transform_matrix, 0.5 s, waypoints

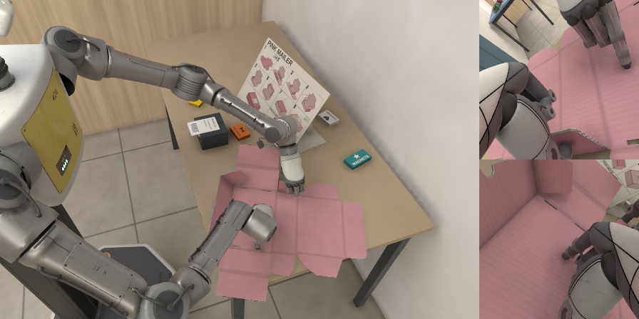R 607 -9 813, 1 1 -100, 19 98 2, 73, tips 9 -10 132, 16 112 134, 7 47 80, -11 43 72. L 729 115 844, 11 0 -99, -17 99 -2, 11, tips 14 -19 122, 22 -45 69, 7 -47 80, -11 -43 72. Base. Camera 519 -635 1884, 3 66 -75, 100 -4 0
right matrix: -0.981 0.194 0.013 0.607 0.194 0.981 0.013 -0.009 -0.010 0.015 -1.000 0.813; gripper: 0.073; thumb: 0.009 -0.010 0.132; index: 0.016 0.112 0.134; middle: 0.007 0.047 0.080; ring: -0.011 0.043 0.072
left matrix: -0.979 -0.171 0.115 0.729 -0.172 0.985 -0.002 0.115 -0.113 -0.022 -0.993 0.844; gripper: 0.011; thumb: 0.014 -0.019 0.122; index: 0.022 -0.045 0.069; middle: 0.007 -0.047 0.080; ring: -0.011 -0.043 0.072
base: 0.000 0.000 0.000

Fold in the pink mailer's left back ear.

right matrix: -0.983 0.185 -0.005 0.603 0.185 0.983 -0.003 -0.012 0.004 -0.004 -1.000 0.794; gripper: 0.059; thumb: 0.010 -0.006 0.133; index: 0.020 0.098 0.138
left matrix: -0.982 0.092 0.165 0.716 0.076 0.992 -0.098 0.072 -0.172 -0.083 -0.982 0.830; gripper: 0.010
